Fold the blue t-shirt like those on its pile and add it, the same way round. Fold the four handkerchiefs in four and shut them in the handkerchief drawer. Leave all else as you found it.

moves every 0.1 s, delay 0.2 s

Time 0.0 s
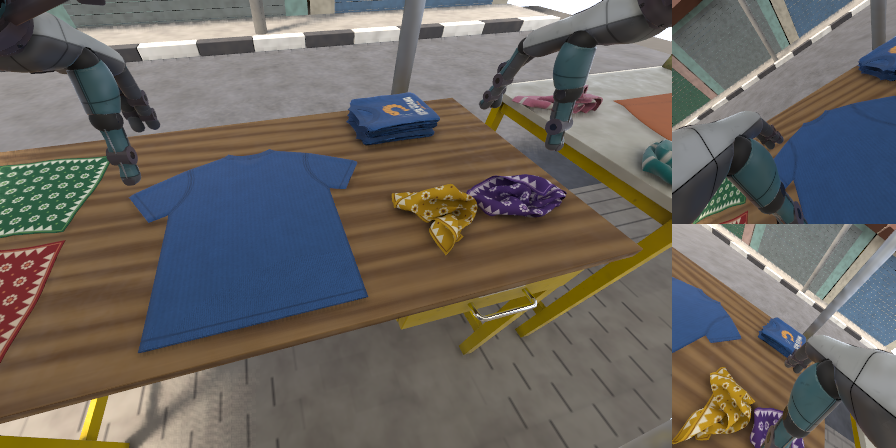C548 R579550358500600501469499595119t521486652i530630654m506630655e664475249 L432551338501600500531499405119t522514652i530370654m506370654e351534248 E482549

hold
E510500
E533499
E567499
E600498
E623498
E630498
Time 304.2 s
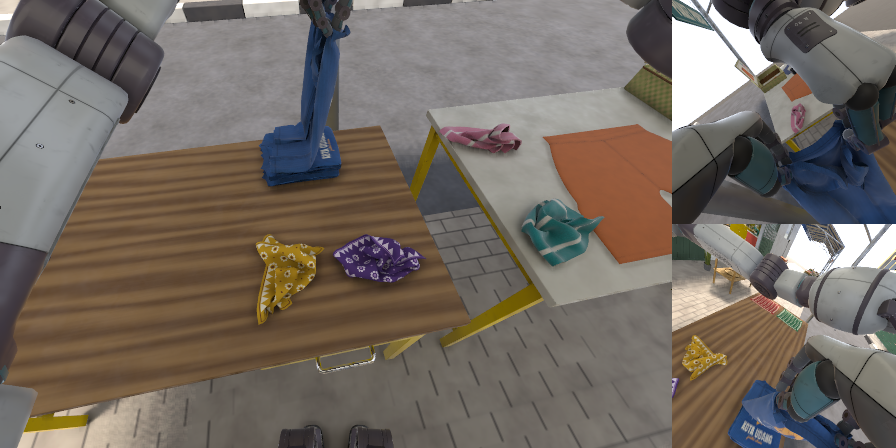C556 R503548402500600500402500481000t521552651i530570654m506567652e600521332 L496551435500600500402500481000t523448651i530429654m506433653e432537338 E500556

R508517503500501500500e507509498 L508516503
R508515503e507507498 L508513503
R508516502e506509498 L508515502
R508516502e505509499 L509515503
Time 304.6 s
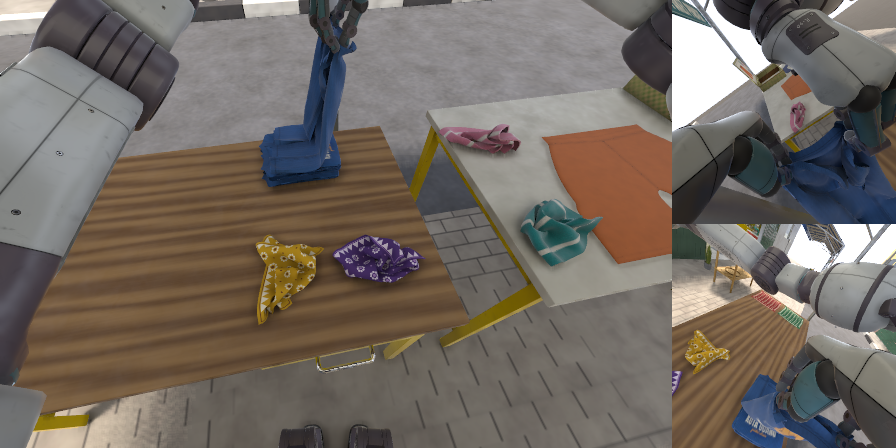C556 R507556404500600500402500481000t521552651i530570654m506567652e602525331 L500558437500600500402500481000t523448651i530429654m506433653e435539338 E500556

R508515503e506507498 L509513503501501500500
R509517503e506508498 L508516503
R509515503 L508514503
R508515503 L509514503
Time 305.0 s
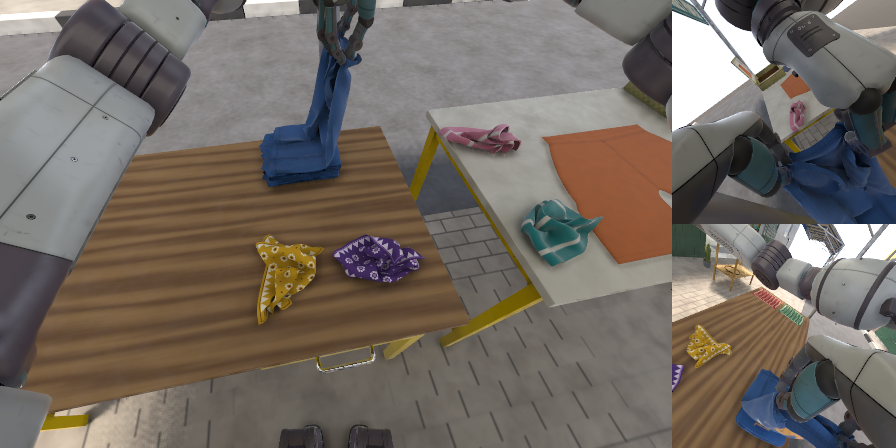C556 R510562404500600500402500482000t521552651i530570654m506567652e605528330 L504564438500600500402500481000t523448651i530429654m506433653e437542339 E500556

R508517502 L509516502
R507516502 L507516502
R506515502 L506515502
R505516502 L506515502
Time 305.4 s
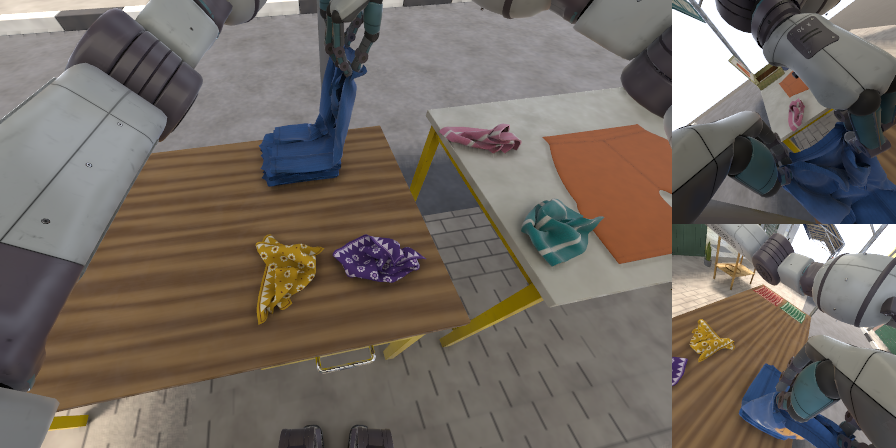C556 R513569406500600500402500482000t521552651i530570654m506567652e607532330 L507570439500600501402500482000t523448651i530429654m506433653e440544339 E500556

R506516501e504506498 L505514502
R504510501e503502498 L503510501
hold
hold
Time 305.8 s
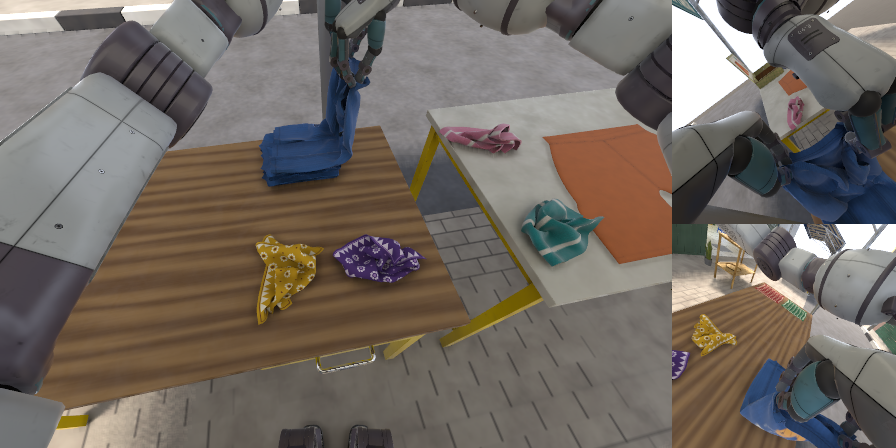C556 R516575406500600500402500482000t521552651i530570654m506567652e608535329 L510577440500600501402500482000t523448651i530429654m506433653e443547339 E500556

hold
hold
hold
hold
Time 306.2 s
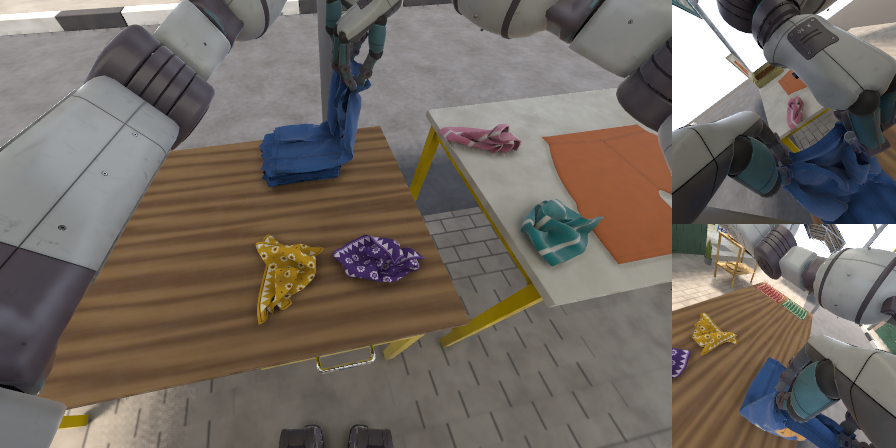C556 R516576407500600501402500482000t521552651i530570654m506567652e608535329 L510578440500600501402500482000t523448651i530429654m506433653e443548339 E500556

R500501500
hold
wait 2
R492501498 L491501498499500500500
R483502496 L482503496
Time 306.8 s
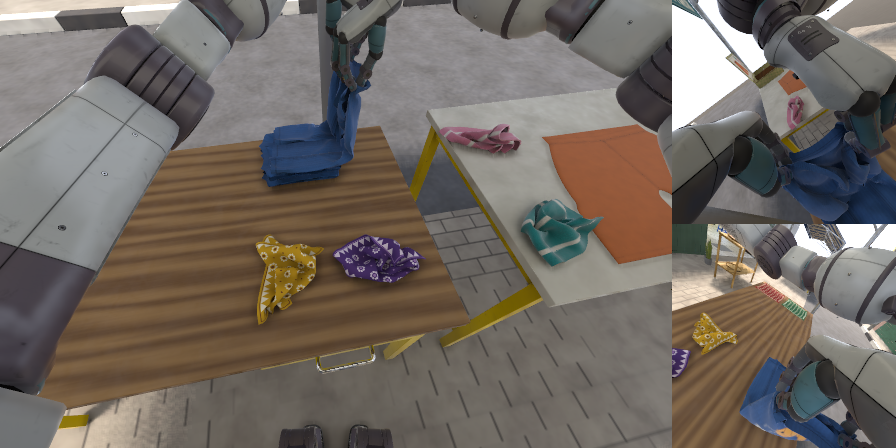C556 R516577407500600500402500482000t521552651i530570654m506567652e608535329 L510578440500600501402500482000t523448651i530429654m506433653e443548339 E500556

R477503495499500500500 L477504495
R477503495 L476504495
R479508495e491501504 L479508495499499499500e478508496
R483512496 L481512496
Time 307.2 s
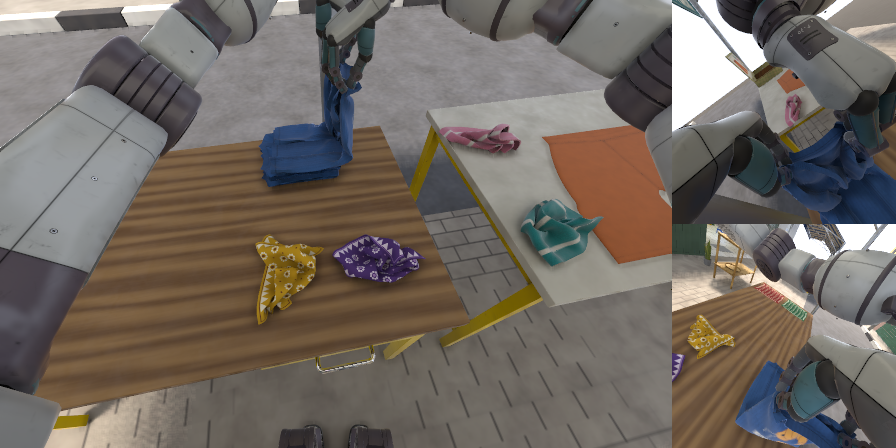C556 R509577405500600500402500482000t521552651i530570654m506567652e606536330 L503579438500600500402500482000t523448651i530429654m506433653e437550338 E500556

R484514496 L483514497
R483514496500499501500 L483515496
R482514496 L482515496
R482514496 L482514497
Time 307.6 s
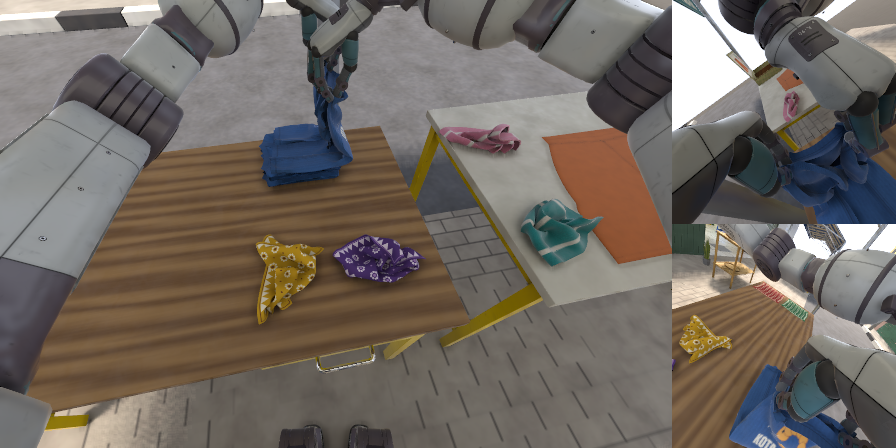C556 R502582403500600499402500482000t521552651i530570654m506567652e602538332 L495584437500600500402500481000t523448651i530429654m506433653e429554336 E500556

R482514496 L482514496
R483515496e491504503 L482515496
R483514496 L483514496
R483513496 L483514496
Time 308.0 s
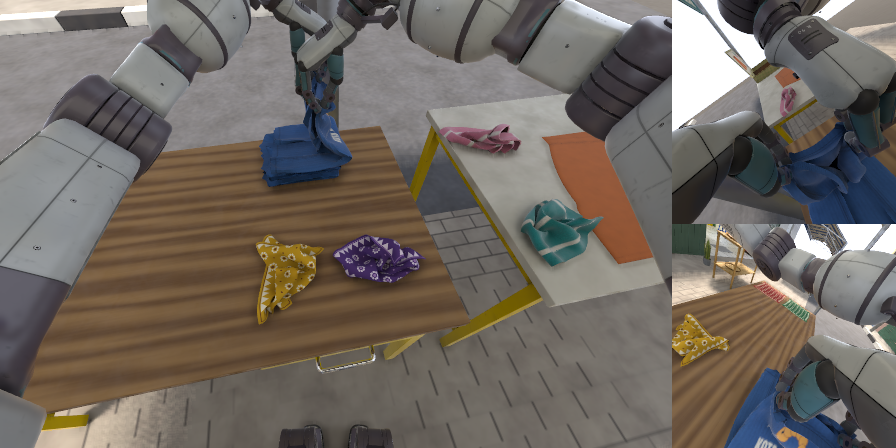C556 R494589402500600499402500481000t521552651i530570654m506567652e598541333 L488590435500600499402500481000t523448651i530429654m506433653e423559334 E500556

R483516496 L482516496
R482516496 L482516497
R483517496 L482517497500499500500
R483517496 L483517496
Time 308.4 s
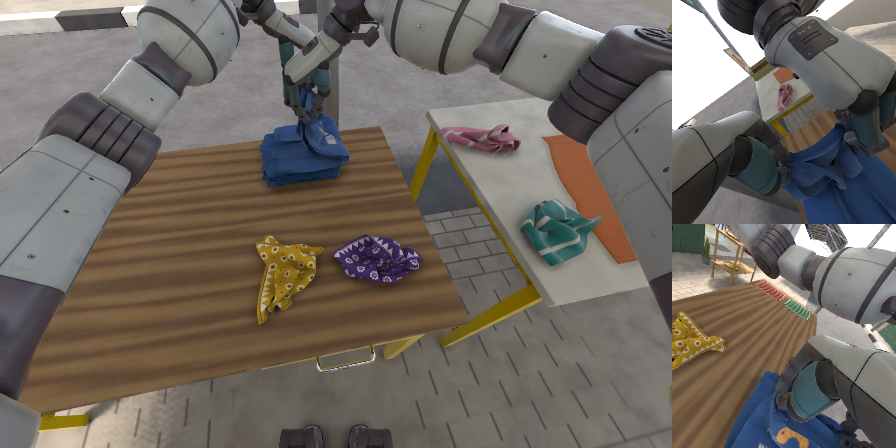C556 R487595400500600499402500481000t521552651i530570654m506567652e594544334 L480596434500600499402500481000t523448651i530429654m506433653e417564331 E500556

R483517496e489505503 L482517496
R482517496 L482518496
R482517496500499500500 L483517497
R482518496 L483518496
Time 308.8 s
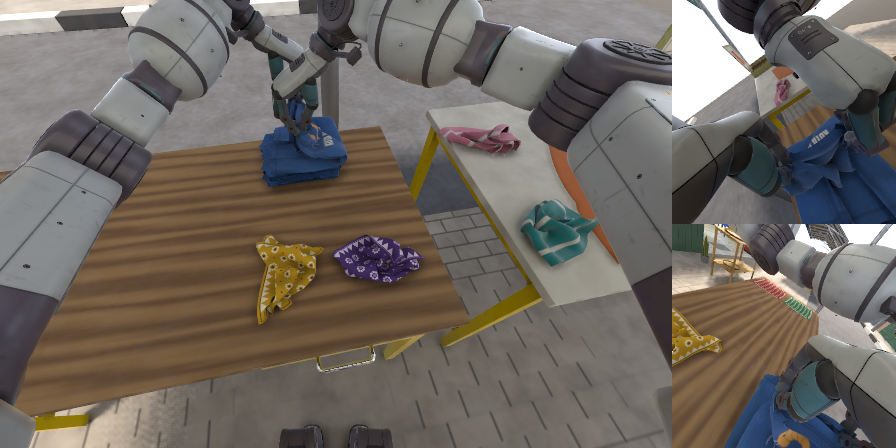C556 R480602399500600499402500481000t521552651i530570654m506567652e589547335 L473604432500600500402500480000t523448651i530429654m506433653e412569328 E500556

R483517496 L482517497
R484516496 L482516497
R485516496 L484516496e488505494
R486516497 L486516496
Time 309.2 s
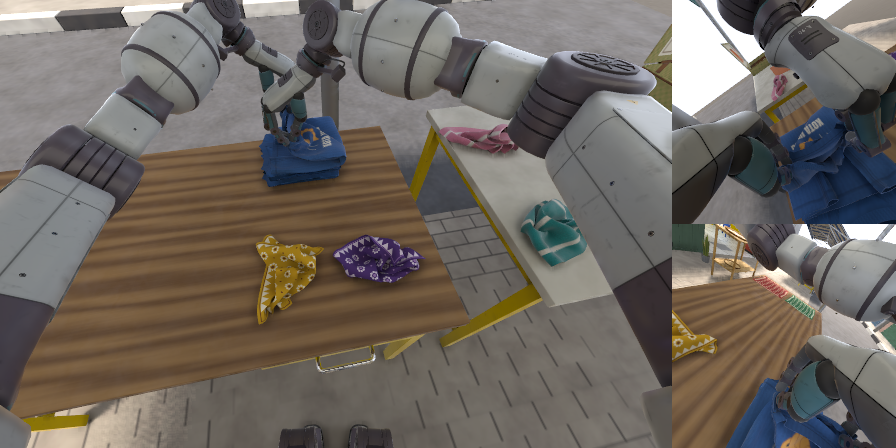C556 R473609397500600499402500480000t521552651i530570654m506567652e584551336 L466611430501600500402501480000t523448651i530429654m506433653e408573325 E500556

R486515497e491505501 L487515497
R487514497e491503501 L488514498
R488515497501500500500 L487515497
R488514497 L488515497
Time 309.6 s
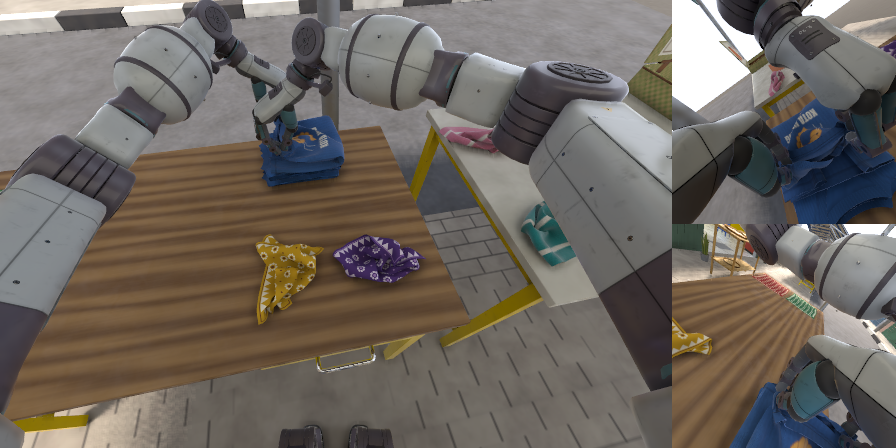C556 R467615396500600499402500480000t521552651i530570654m506567652e579554337 L460617429501600500402500480000t523448651i530429654m506433653e404575322 E500556

R493509498 L492510498
hold
R500500500
hold
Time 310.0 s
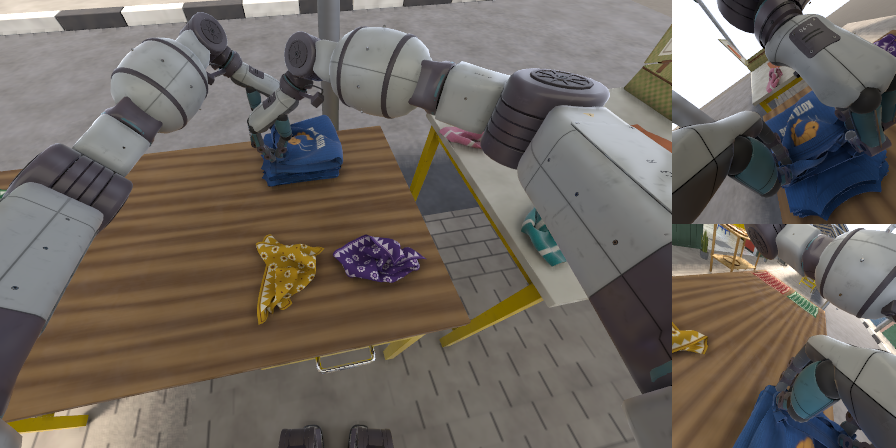C556 R463620395500600500402500480000t521552651i530570654m506567652e576556337 L456622428501600499402501480000t523448651i530429654m506433654e402577320 E500556

hold
R499503500 L499502500500500501500
R498505500 L498504500
R497506500 L497506500
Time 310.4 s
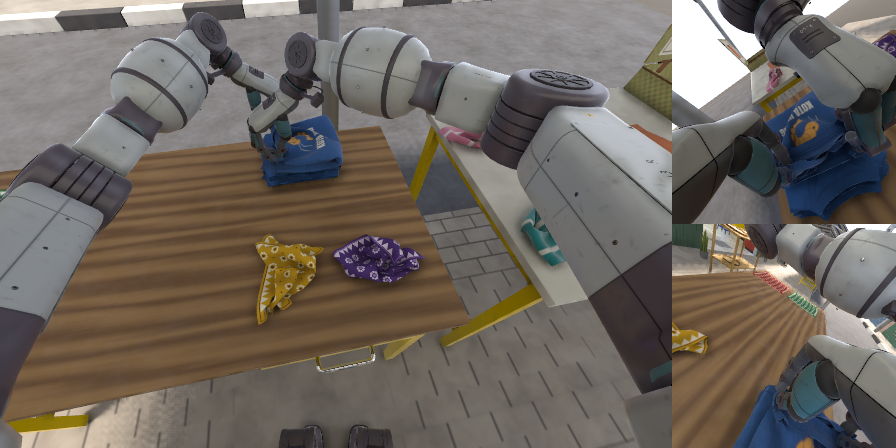C556 R463620395500600500402500480000t521552651i530570654m506567652e576556337 L456622428500600500402500480000t523448651i530429654m506433654e401577320 E500556

R496505500 L497506500
R496506499 L497506500500499500500
R496506499t503519492 L496505499
R496503499t502513495i500487495m500498499 L496503499t501486495i499513495m500504498
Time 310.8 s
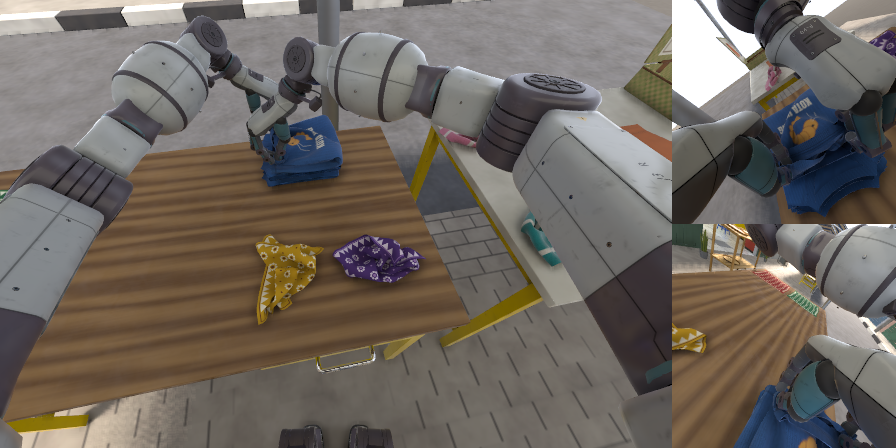C556 R461623395500600500402500480000t521552651i530570654m506567652e574558337 L455624428500600500402500480000t523448651i530429654m506433654e401578320 E500556

R496501499t501501500i500496499m500502501 L496501499t499498499i499505498m500499499
R496499499t500490502i500505500m499508502 L495500499t498510502i499496500m500492501
R496500499t500491502i499503500m499505502 L495500499t498508502i500499500m500496501
R495499500t500488502i500507500m500507501 L495499500t499511502i500495501m500494501
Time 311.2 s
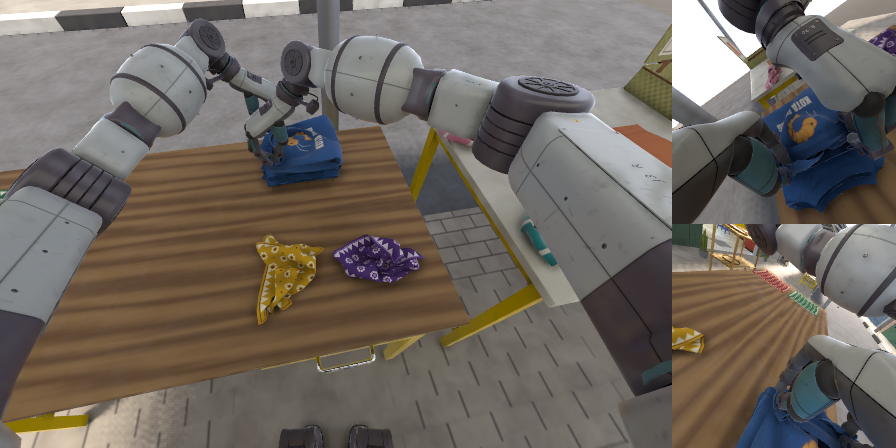C556 R460624394500600500402500480000t522551651i530570654m506568653e573559337 L453625428500600500402500479000t523449652i530429654m506431653e400579319 E500556

R496500500t500494501i500503500m500502500 L496499500t500506501m500497501
R496500499t500493500i500505500m500504500 L496500499t500505500i500493500m500495500
R496500499t500494500i500506500m500506500 L497500499t500506500i500490500m500494500
R497499499500499500500t500493500i500507500m500508500 L498499500t500507500i500488500m500493500
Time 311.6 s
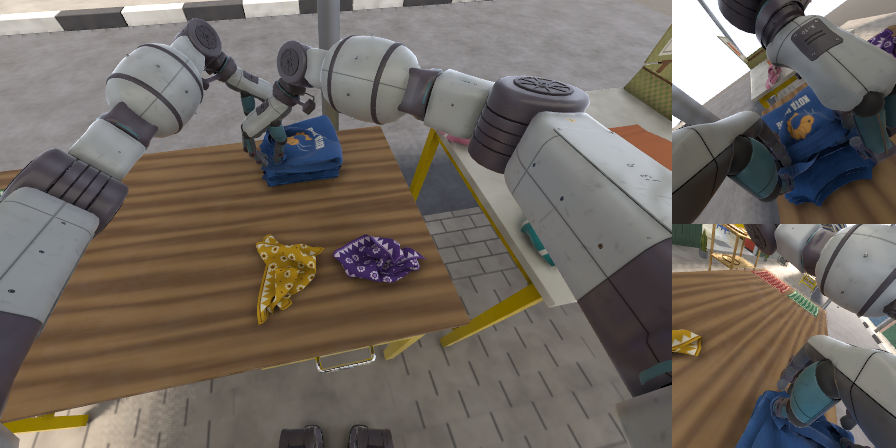C556 R458624394500600500402500480016t521540653i530576654m506575654e572559337 L451625427500600500402500479015t521460654i530425655m506424655e400578319 E500556

R499498500t500496500 L499498500i500490500
Li500494499m500497500
hold
R500495500e501494501 L501495500i500500499
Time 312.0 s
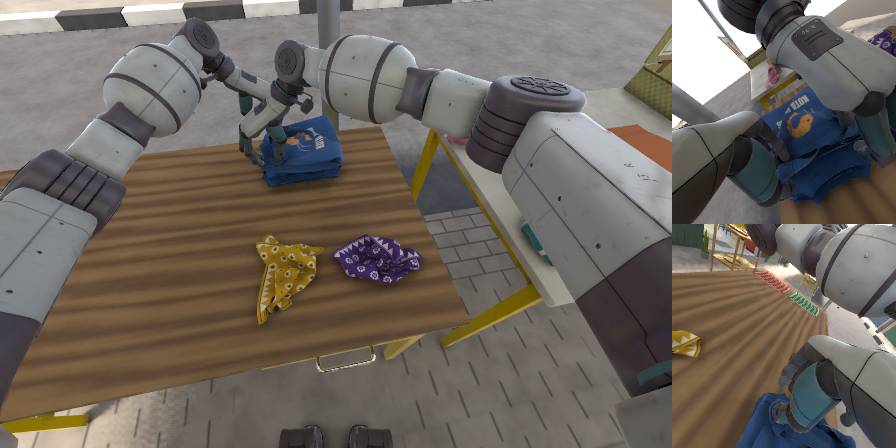C556 R457623394500600500402500479029t521533653i530583654m506583654e571559337 L450624427500600500402500479032t521467654i530413655m506417655e399578318 E500556

R500490500e502491501 L500490500i500501501
R500486500 L500486500i500503501
R501487500 L501487500i500504501
R504487501 L504487501i500504500
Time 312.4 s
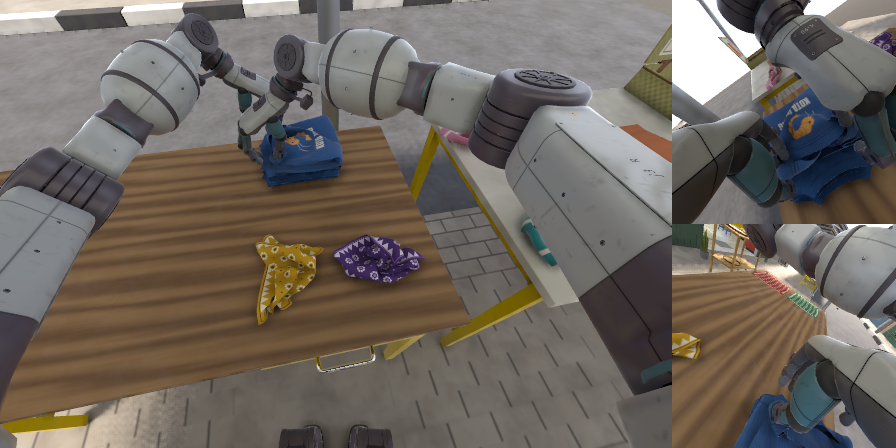C556 R457620394500600500402500479030t521533653i530583654m506584654e571557337 L450622427500600500402500479033t521468654i530412654m506417655e398578318 E500556

R507486502 L507486502
R509485502 L509485502
R509485502 L508485502
R505491501 L505491501
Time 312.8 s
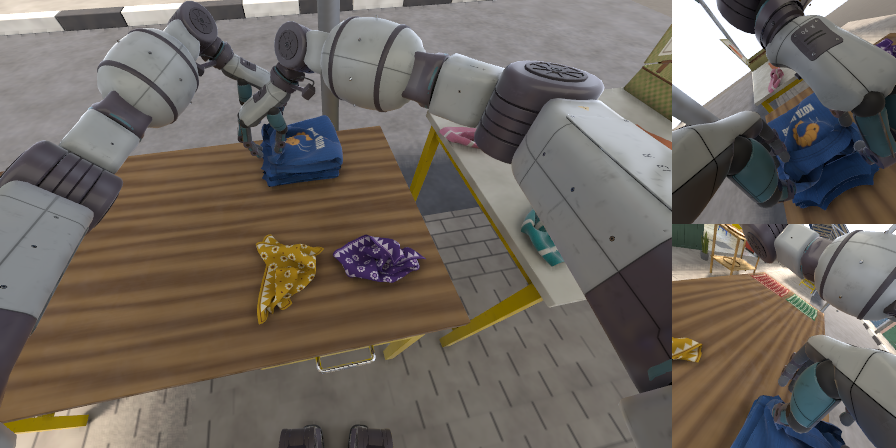C556 R459615394500600500402500479030t521533653i530583654m506584654e573554338 L452616428500600500402500479031t521468654i530416655m506417655e399576319 E500556

L502497500
R500501500
hold
hold
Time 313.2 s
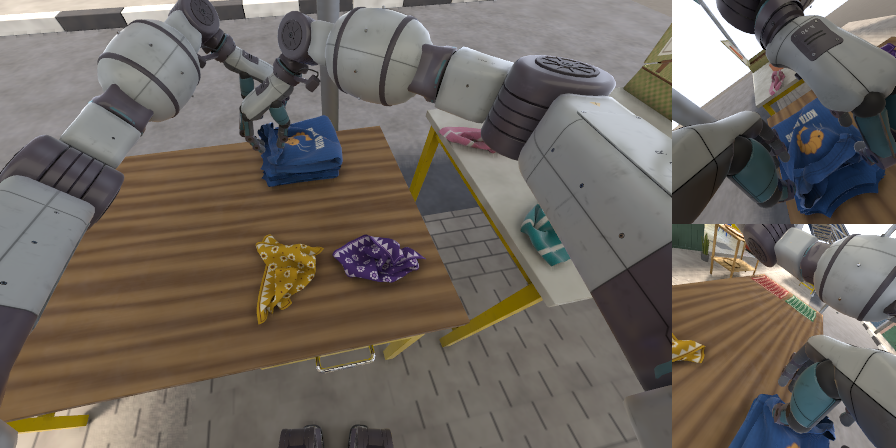C556 R461612395500600500402500479030t521533653i530583654m506584654e574553338 L454613428500600500402500479031t521468654i530416655m506417655e400574321 E500556

R500500500
hold
hold
hold
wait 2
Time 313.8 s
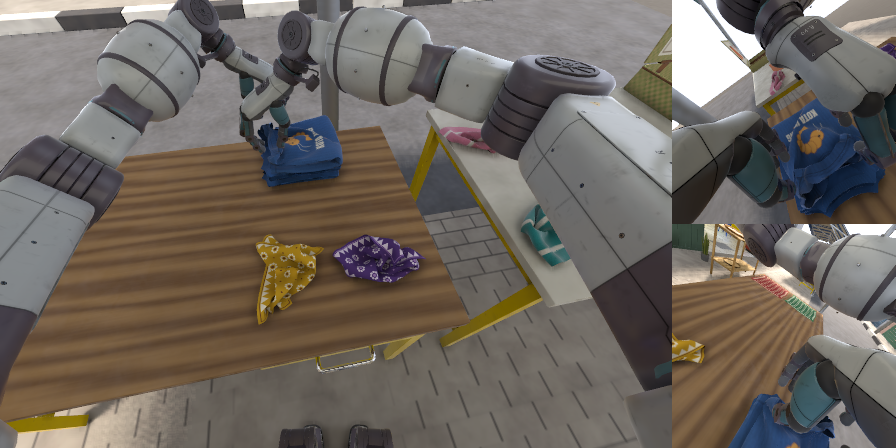C556 R461612395500600500402500479030t521533653i530583654m506584654e575553338 L454613428500600500402500479031t521468654i530416655m506417655e400574321 E500556

R502500501499500502500t500497500i500503500m500502500 L501500499500500503500t500502500i500499500m500498500
R504500503499500504500t500494500i500506500m500505500 L502499498500500505500t500505500i500495500m500495500
R506500505499501506500t500491500i500509500m500509500e509506498 L504498498499500505500t500508500i500492500m500492500
R505499505499501506500t501489500i500510500m500511500 L504498498499500505500t500510500i500490500m500490500
R505500504499500506500t501488500i500511500m500511500 L504498498498500506500t500511500i500489500m500489500
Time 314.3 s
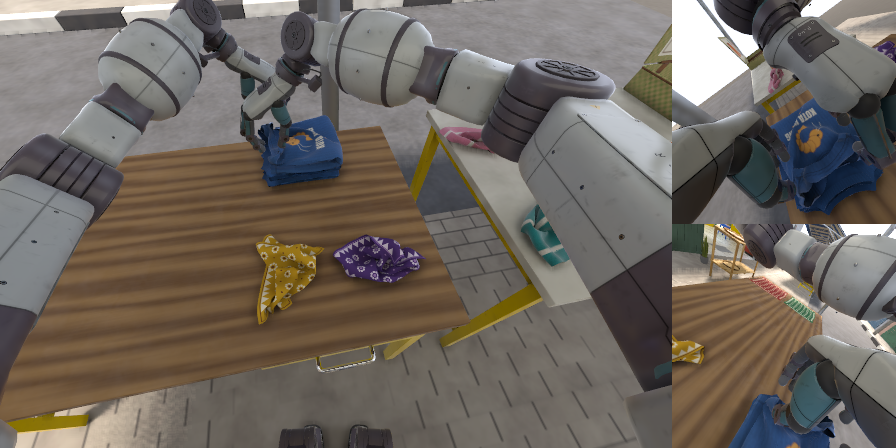C556 R462612395497600499402497479034t521531653i530586654m506586654e576554337 L455613428496600499402496479034t521469654i530415655m506415655e400573321 E500556

R504501503498500505500t500488500i500511500m500511500 L503498498498500506500t500512500i500489500m500489500
R504501503498500505500 L503498498499500505500i500491500m500491500
R504500504499500506500 L503499497499501505500i500495500
R505500504499500506500 L503499498499501505500m500498500
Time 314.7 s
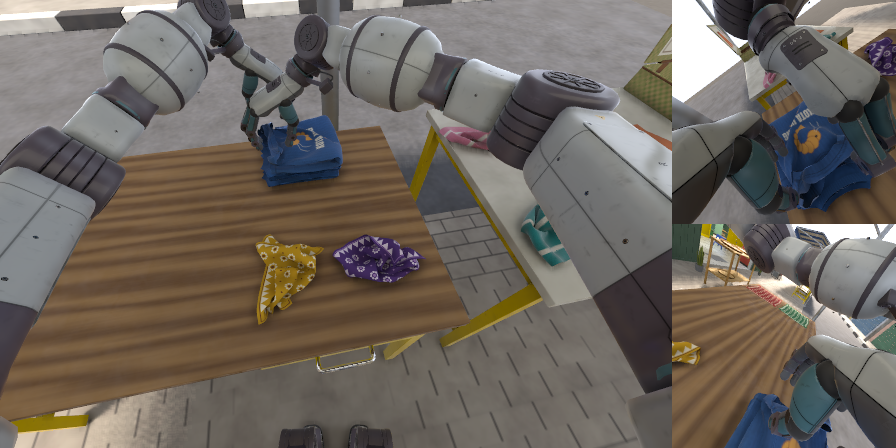C556 R463612397489599497403489480061t521517653i530599654m506599654e579557336 L455612427488599497403488479060t521482654i530402655m506402655e401571322 E500556

R506500504499500505500 L504498498499500505500
R505500504498500505500 L504499498498500506500
R504502503498500505500 L503500498498500505500
R501506502 L502504498499500503500e501496502
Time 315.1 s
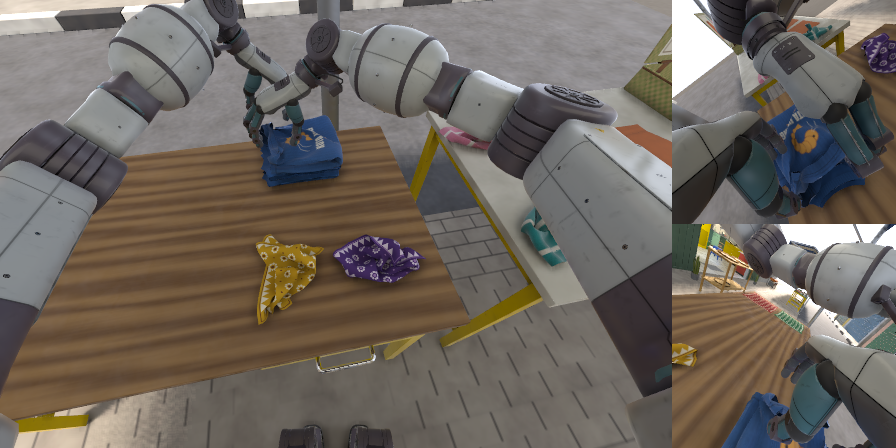C556 R465611398481598495404481480069t521513653i530602654m506603654e581561335 L456611426481598496404481480070t521487654i530397655m506397655e403570324 E500556

R499509500 L499508499
R497510499 L498509500
R497512499 L498510500
R498512500 L499510500
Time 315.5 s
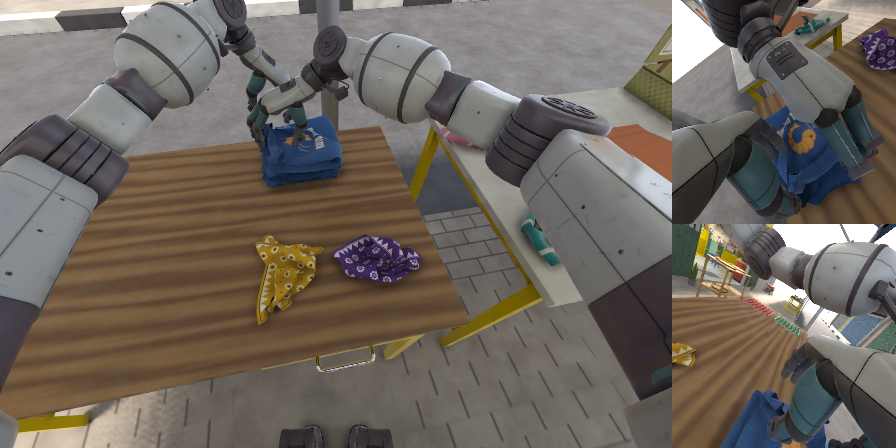C556 R465613399477597494405476480069t521513653i530602654m506603654e581565334 L457613425476597494405475480070t521487654i530397655m506397655e403568324 E500556

R498511500 L499511499
R494507499e497501500 L494507499
R489503497e495499501 L489503498
R487501497e493499501 L487501497
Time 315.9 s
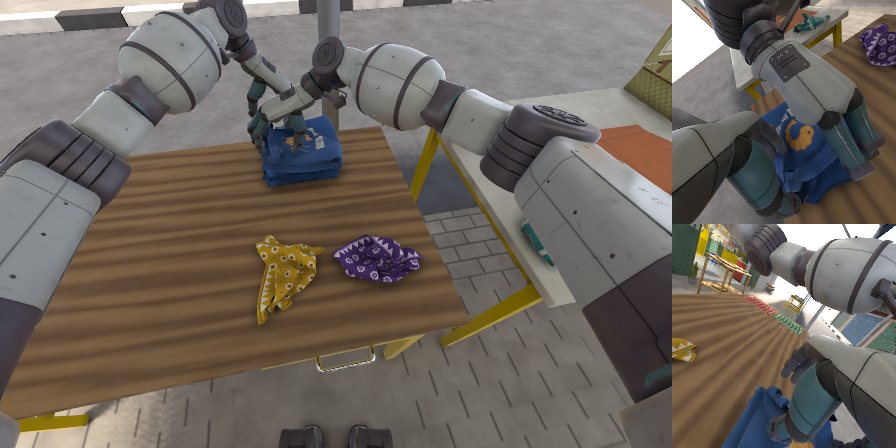C556 R464618399477597494405476480069t521513653i530602654m506603654e580567333 L456617425476597494405476480070t521487654i530397655m506397655e404570324 E500556

R487501497e492500501 L487501497
R487501497e492500501 L487502497
R488501498e492501501 L487502498
R488502498e492501501 L488503497
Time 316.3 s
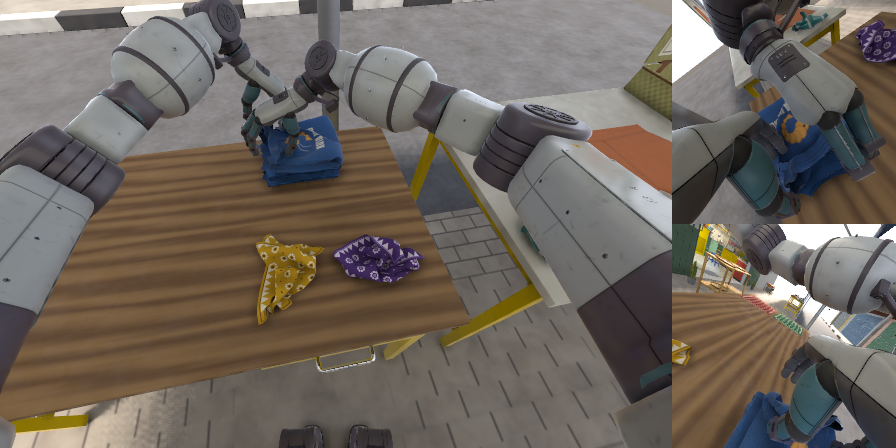C556 R460619398477597494405476480069t521513653i530602654m506603654e577567334 L452618424476597494405476480070t521487654i530397655m506397655e401571322 E500556

R487502498e492500500 L488502498
R487502497 L488503498
R487502497 L488503498
R487503497 L488505497
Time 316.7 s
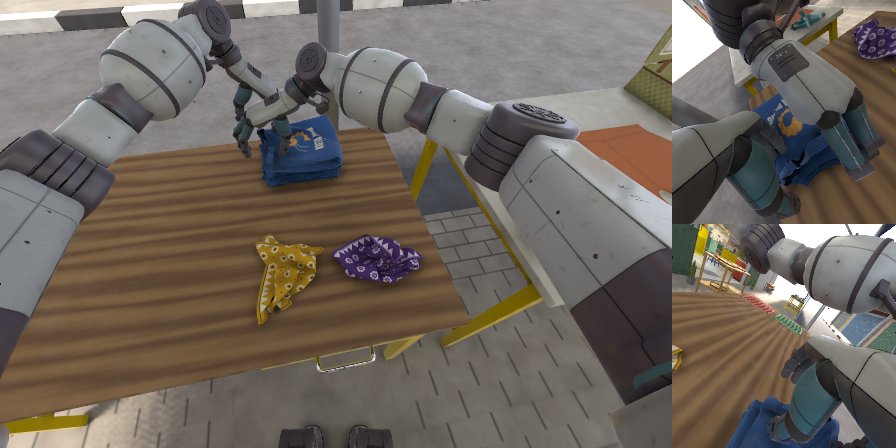C556 R454620397477597494405476480069t521513653i530602654m506603654e573567335 L446619422476597494405476480070t521487654i530397655m506397655e397571320 E500556

R487502497 L489504497
R486503497t501500500 L488504497
R486504497 L486505497
R485504497 L485505497
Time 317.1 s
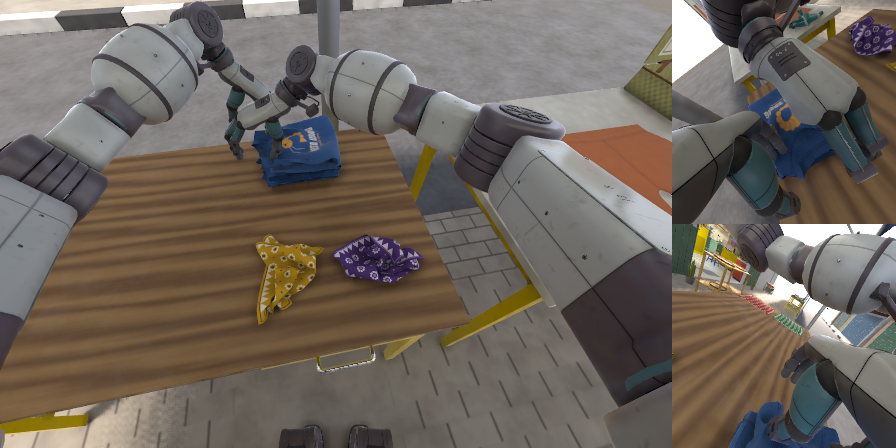C556 R449621396477597494405476480070t521513653i530602654m506603654e569568335 L442620421476597494405476480070t521487654i530397655m506397655e395572318 E500556

R485504497 L486506497
R486504497e491499500 L487505498
R488503497e492499501 L487505498
R487502497e491500500 L487503497
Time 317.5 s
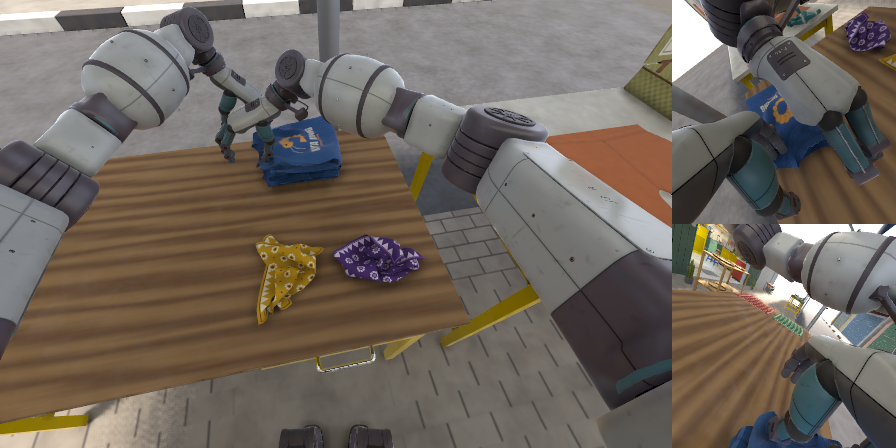C556 R443622394477597494405476480070t522513653i530602654m506603654e564569335 L436622420476597494405476480070t521487654i530397655m506397655e392573316 E500556

R487502497e490501500 L487503497
R487499498e490499500 L487500497
R486497497e491498500 L487498497
R485496497e490497500 L486496497
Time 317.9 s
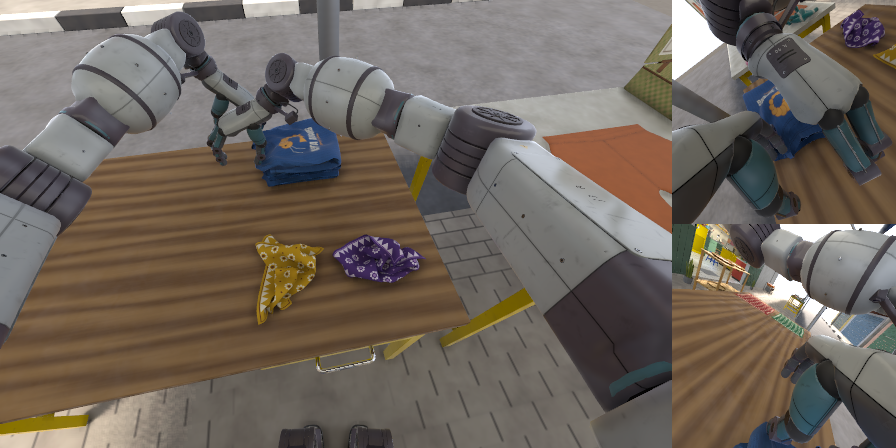C556 R437623393477597494405476480070t522513653i530603654m506603654e560569335 L430624419476597494405476480070t521487654i530397655m506397655e389574314 E500556

R486495497e491496500 L486495497
R488486498e493493501 L487487497
R489478498e496488502 L490478498
R490473498e497484503 L490472498
